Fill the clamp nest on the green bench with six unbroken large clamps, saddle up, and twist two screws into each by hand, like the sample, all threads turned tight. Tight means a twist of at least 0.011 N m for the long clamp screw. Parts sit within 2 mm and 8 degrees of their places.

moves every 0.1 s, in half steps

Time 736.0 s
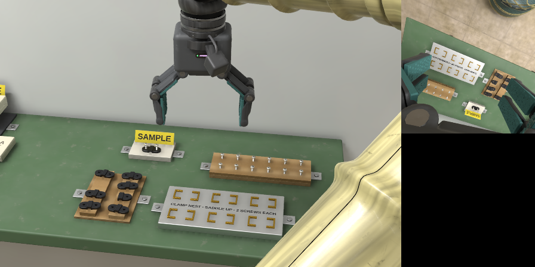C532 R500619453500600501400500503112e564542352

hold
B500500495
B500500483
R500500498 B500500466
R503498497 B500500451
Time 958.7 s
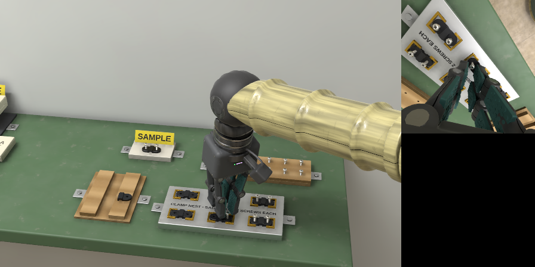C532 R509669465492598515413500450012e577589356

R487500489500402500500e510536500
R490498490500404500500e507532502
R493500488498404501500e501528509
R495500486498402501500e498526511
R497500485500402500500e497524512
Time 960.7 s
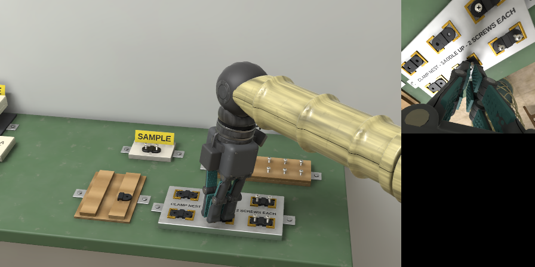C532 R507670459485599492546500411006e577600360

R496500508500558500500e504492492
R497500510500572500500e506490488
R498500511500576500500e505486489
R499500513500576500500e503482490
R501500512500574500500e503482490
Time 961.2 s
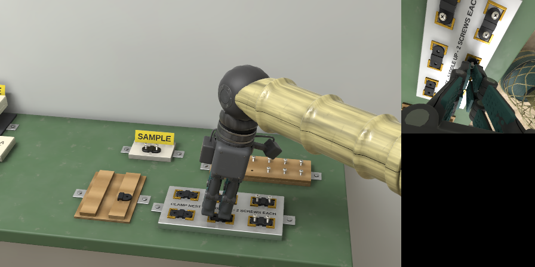C532 R507670461483598502485500401006e578597358

R503500510500566500500e501486494
R503500508500556500500e499486496
R502500506502544499500e499486496
R502500503502532499500
R501500502500518500500
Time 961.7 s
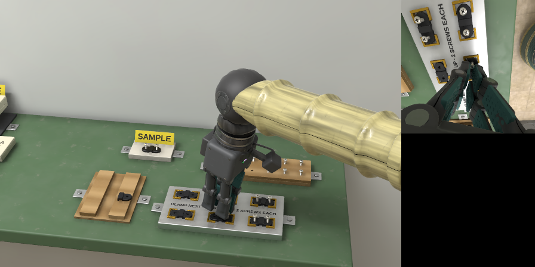C532 R508670463486598511442501419007e578593356

hold
hold
R500500500500500500510
R500500500500500500506
hold
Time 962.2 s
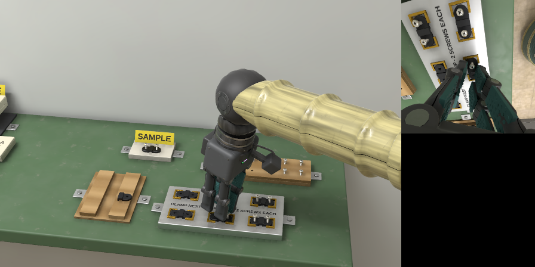C532 R508670463486598511440500420017e578593356

hold
R498496501
R500484503500498500500
R501470509500492500500
R509470533500478500500e485504523
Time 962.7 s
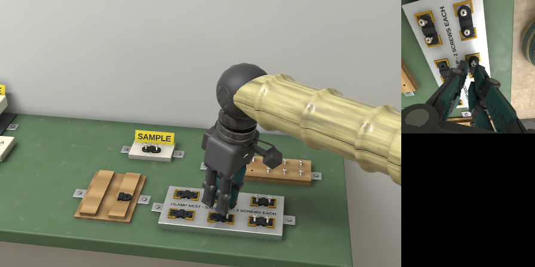C532 R508666464486598510442500419013e578591356

R518482561499462498500e473518542
R526496590499450498500e459530562
R534498604500442500500e447536573
R534498608500436500500e433536581
R537500609502436499500e422536584
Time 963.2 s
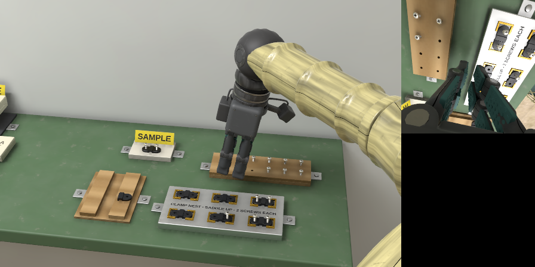C532 R515664487483598502485499401013e565599373

R533502597502440499500
R529506578502446499500
R518514551502462499500
R511522529503476498500
R505516511503488498500
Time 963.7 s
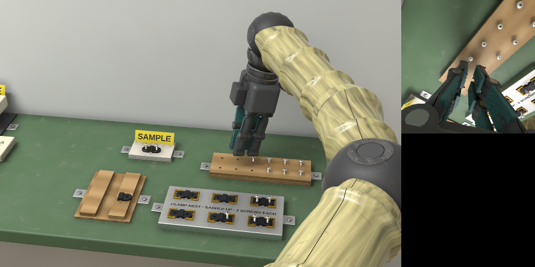C532 R522667505483598495526499403013e548606388

hold
hold
R500508500
R500516500
R500518500
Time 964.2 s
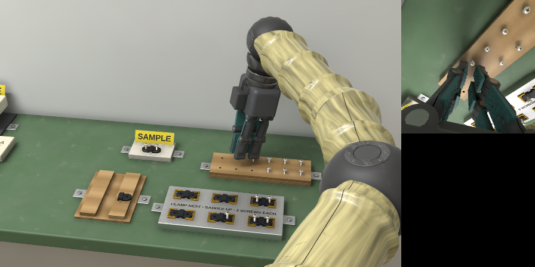C532 R522669505484599495528500404013e548607389

R499512498
R499506498
hold
hold
R498500501500500500494
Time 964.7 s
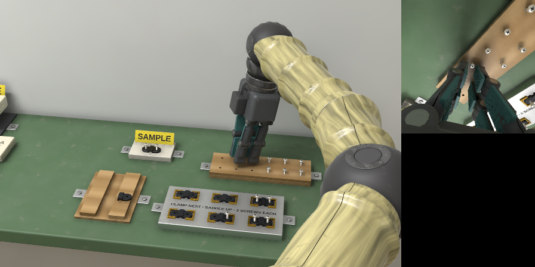C532 R522671505484599495528500404013e548608389

hold
hold
hold
hold
R500498500500500500497
hold
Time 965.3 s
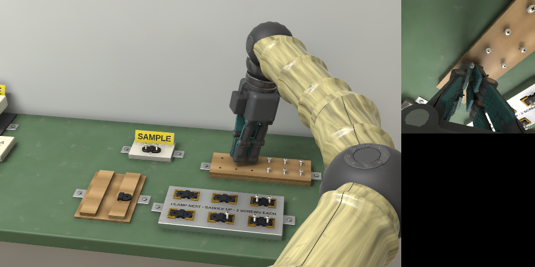C532 R522671505484599495528500404007e548608389

hold
hold
R500486500e502502499
R499472496500496500500
R491462477500486500500
R481462457500474500500
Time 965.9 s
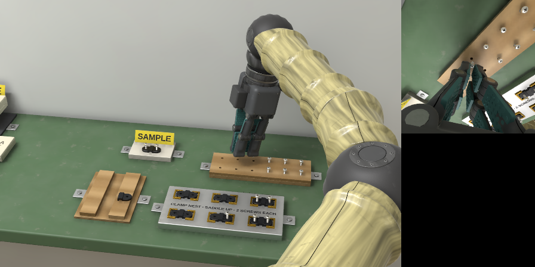C532 R521666503484599495532500405006e549606387

R471474430500464500500
R463488408498454501500e559484449
R457498393498448501500e563494444
R456500389498444501500e557494446
R457500390498442501500e547492453
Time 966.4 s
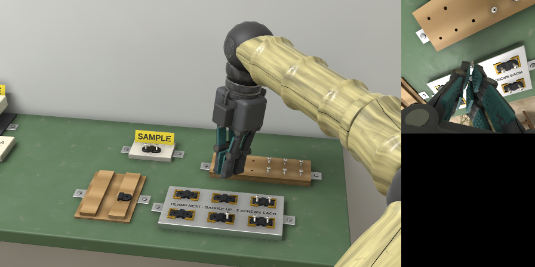C532 R512663480488599489568500427006e564601374

R460498398497444502500e539494459
R468498415497450502500e529498469
R474502430497456500500e521502477
R480510453497468500500e512502486
R489516471497480502500e509506491
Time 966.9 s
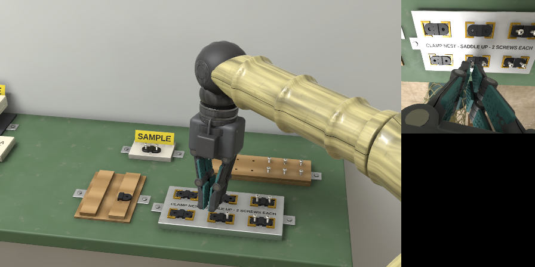C532 R504663459494599485592499461006e572600366

R495516486e505510496
R498512497498498501500
R497506500
hold
hold
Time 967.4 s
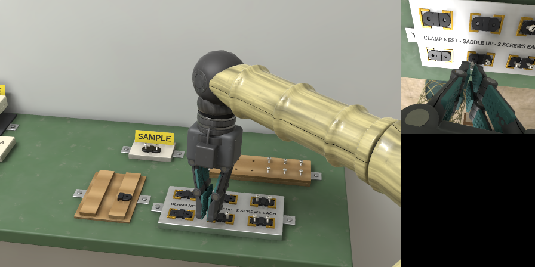C532 R503666457494598484594500465006e572601366

hold
R504500502501500504500
R505500504503500508500
R505502504502500506500
R501502502
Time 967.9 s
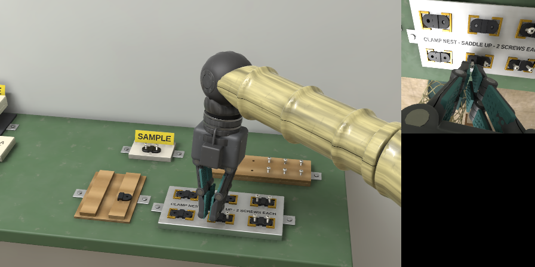C532 R504666458490598485594504465006e574602364

R500504500
R499504498
hold
R500502500
hold
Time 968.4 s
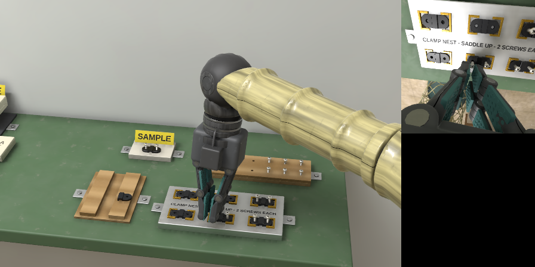C532 R504667458490598484594504465006e574603364

hold
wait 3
R500504500
R499506498
R497506500
R498504501
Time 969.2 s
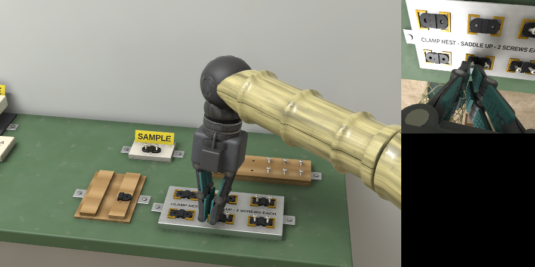C532 R504668457490598484594504465006e574603365

hold
R500502500
hold
hold
hold
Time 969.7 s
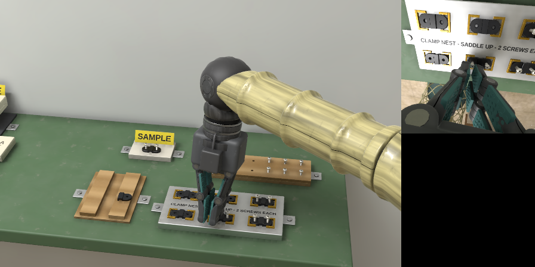C532 R504669457490598484594504465006e574603365

R492500503498542497500e500498500
R488500507497582492500e500490497
R487502509498600494500e504486492
R488502511500604497500e508484487
R492500513500604500500e509486486
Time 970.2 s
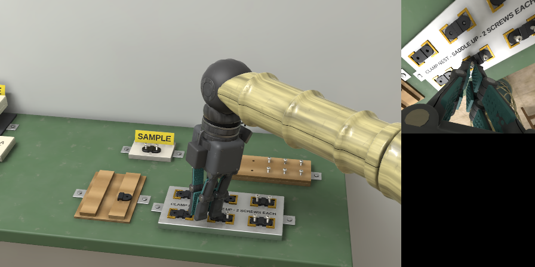C532 R502669460485599493542500409006e575601363

R495500514500602500500e508486487
R499502516500600500500e508482484
R501502514500600500500e503474488
R503500515500600500500e502474489
R507500512500598500500e500472490
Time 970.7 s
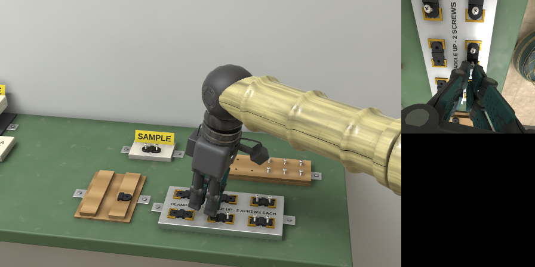C532 R502669464485599508453500412007e576595360

R508500511500596500500e495470496
R510500510500596500500e492466499
R510500507500588500500e490468500
R511500505500574500500e490474503
R504500502500538500506
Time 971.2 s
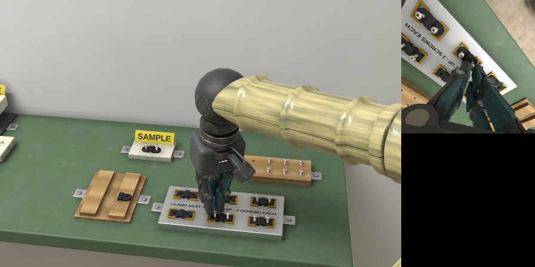C532 R504669466495598517405500469007e574587359

R495500496500474500500
R488500494500424500500e510526497
R490500493500406500500e510538503
R489500491498404501500e508538504
R489498488500402500500e503532508
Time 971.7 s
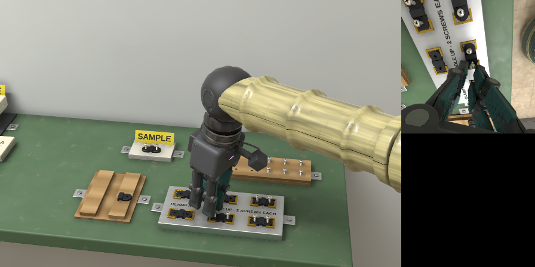C532 R502669464485599509448500415013e576593359

R492500486500402500500e501532509
R495500484500402500500e500530510
R499500486500402500500e497526512
R502500486498402501500e492518516
R502500486498398501500e492516513
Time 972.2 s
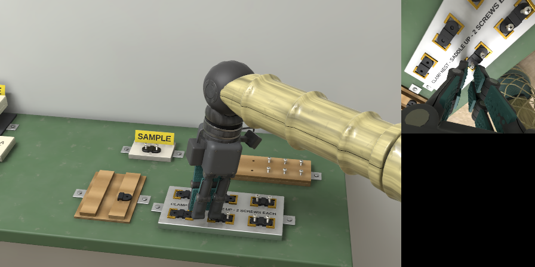C532 R502669460484598494535500406013e575600362

R505500486500396500500e491512514
R507500490500408500500e491512514
R509498491500426500494e493506510
R503500498500480500500e500502500
R494498505500548500500
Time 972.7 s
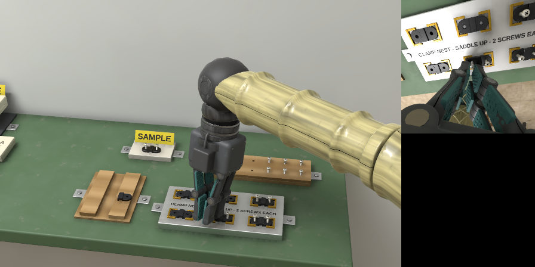C532 R503669458489598487577500436007e574602365

R490500510500592500500e509488486
R491500514500604500500e509488486
R493500515500606500500e508486487
R496500515500604500500e508482484
R501500514500602500500e505476486
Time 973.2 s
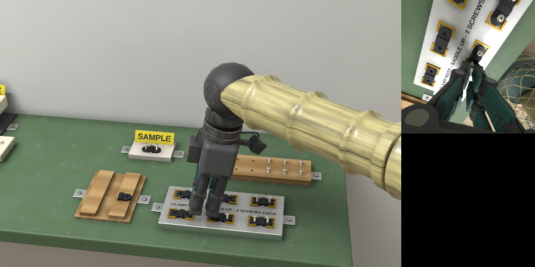C532 R501669462483598501493500400007e576598361

R503500515500600500500e503474488
R505500514500596500500e500470490
R507500512500596500500e495470496
R510500510499598498500e492468499
R511500509499592498500e490468500
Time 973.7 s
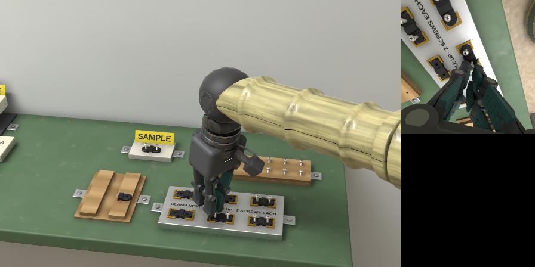C532 R503669465490599514418500443007e575590359

R509500506502580499500e492472499
R506500501502550499505
R496500498500488500500
R490500497498434501500e509524499
R490500493500408500500e513536498
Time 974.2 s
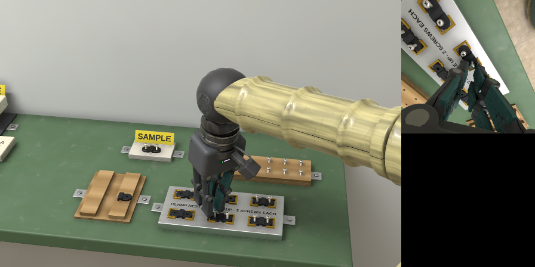C532 R503669465490599514419500441012e574588359

R489500488500402500500e510538503
R489498488500404500500e505532506
R491500487500404500500e501530509
R495500486500404500500e500530510
R499500486498402501500e497528512
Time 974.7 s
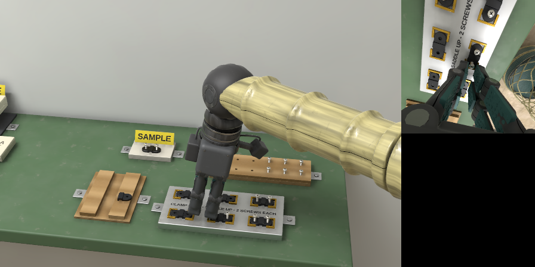C532 R501669462483599501495500400012e576597360

R502498486498400501500e493522515
R502500486500398500500e492514513
R505500486500396500500e491512514
R506500488500404500500e491512514
R509500491500422500500e494510509
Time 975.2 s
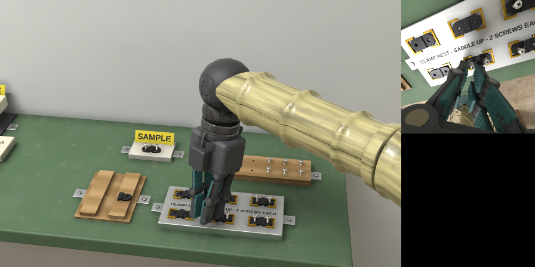C532 R503669458489599487575500434012e574602364

R504500495500466500495
R495498504500534500500
R490498510500586500500e507492490
R489500513500604500500e511492485
R493502515500604500500e508486487
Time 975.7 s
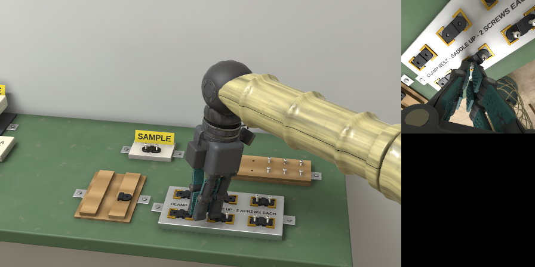C532 R501669460484599494534500406007e575601363

R496500515500602500500e507478485
R499498516500602500500e507478485
R502498513500600500500e503474488
R505500514500598500500e500470490
R507500512500598500500e497468492
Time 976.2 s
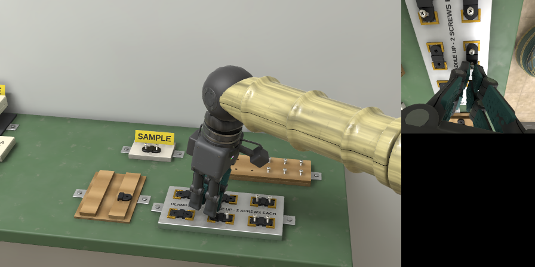C532 R502669464485599509446500416007e576594360

R508500511500596500500e493468498
R511500509502594499500e490466500
R510500507500584500500e490470500
R507498502500562500505e491478501
R500500500500502500500
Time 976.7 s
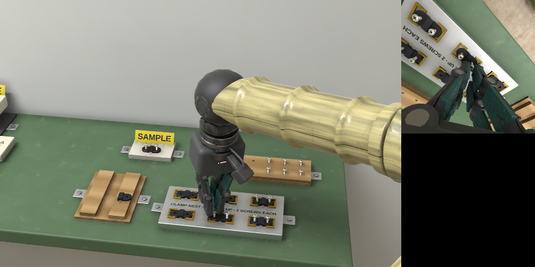C532 R504669466494598517405500470010e574586359

R492500496500442500500e509522499
R488500494500410500500e513536498
R487500489500404500500e508536504
R489498488500404500500e507530502
R491500487500402500500e501530509
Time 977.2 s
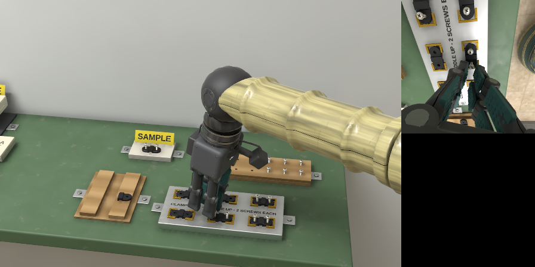C532 R502669464484598508457500410012e576594359

R495500486500404500500e500530510
R498502484500404500500e498528511
R499498486500400500500e493522515
R502498486498398501500e490518517
R505500486498396501500e489516518
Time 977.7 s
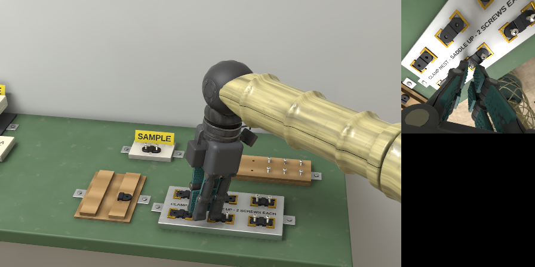C532 R502669460485598492546500411012e575600362

R508500487500402500500e491512514
R507500490500418500500e493508510
R506498495500440500500e494508509
R503500498500470500500e496502505
hold
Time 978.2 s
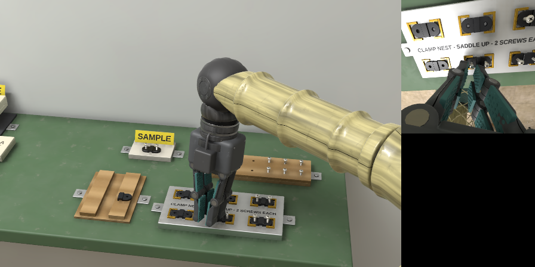C532 R503669458491598485586500448012e573602365

hold
hold
R494500505500544500495
R490500510500586500500e507492490
R489498513500604500500e511492485
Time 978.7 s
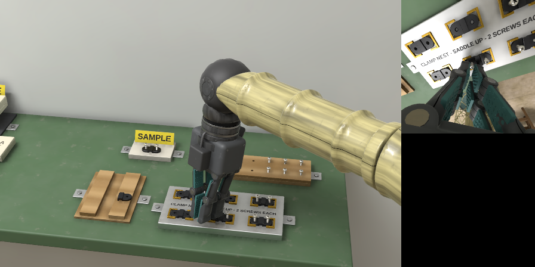C532 R502669459486598490559500419007e574601364

R492500513500606500500e509488486
R496500515500604500500e510482483
R499500516502602499497e508480484
R501500514502600499500e505476486
R502500513500598500500e502472489
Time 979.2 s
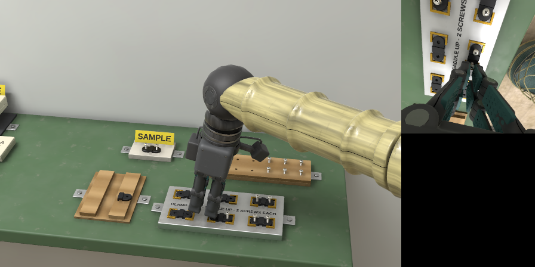C532 R502669463484599506468500405007e576596360

R505498514500596500500e499470491
R508500511500596500500e493468498
R510500510500598500500e490466500
R510500507500590500500e490468500
R511500505500572500500e490474503
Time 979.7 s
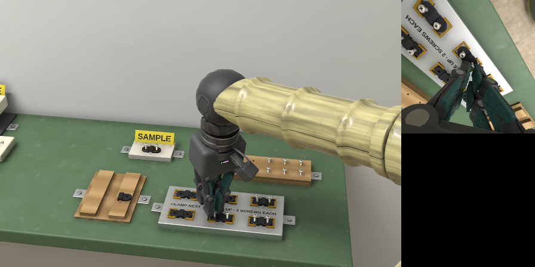C532 R504669466493598516408500461007e574588359

R504500502500526500506e496490501
R495500496500464500500e504512499
R488498494500420500500e510530500
R489500491500406500500e510536503
R487500489500402500500e508538504
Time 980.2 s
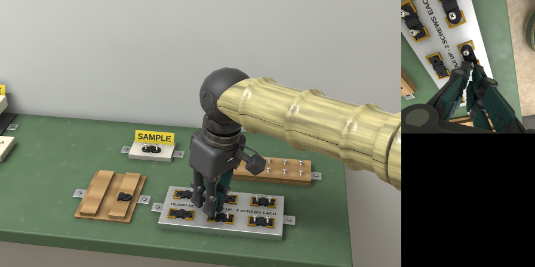C532 R502669464487599511436500423011e575591359

R489500488500404500500e503532508
R495500486500404500500e502526506
R497500485500402500500e500526507
R499498486500402500500e497526512
R501498484498398501500e493522515
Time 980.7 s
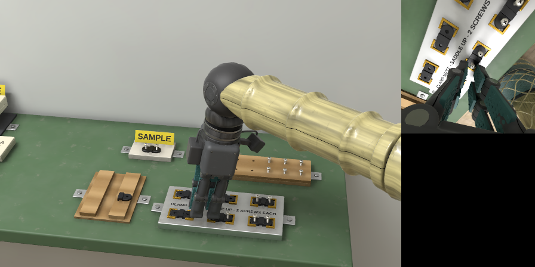C532 R502669461483599497521500402013e576599361

R504500485498396501500e490518517
R506500488500398500500e491514514
R507500490500412500500e491510514
R507500492500434500494e493506510
R502500499500492500500e500500500
